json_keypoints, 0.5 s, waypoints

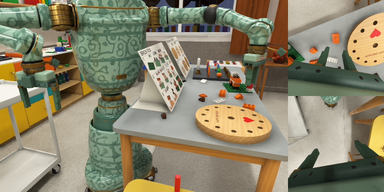R 335 -388 851, -1 0 -100, 68 74 0, 110. L 605 402 871, -1 0 -100, 14 -99 0, 41. Base. Camera 1046 -406 1110, -80 49 -35, 52 85 -1
{"right": {"points": [336.0, -388.3, 971.0, 290.9, -435.7, 851.2, 378.9, -340.1, 850.8]}, "left": {"points": [606.0, 402.6, 990.7, 609.6, 372.5, 870.7, 600.9, 432.5, 870.7]}, "base": [0.0, 0.0, 0.000]}

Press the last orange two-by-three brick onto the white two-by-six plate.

{"right": {"points": [334.9, -387.9, 971.6, 289.9, -435.3, 851.8, 378.0, -339.7, 851.4]}, "left": {"points": [605.0, 402.9, 991.2, 608.7, 372.7, 871.3, 600.1, 432.7, 871.2]}, "base": [14.0, -14.6, 0.003]}
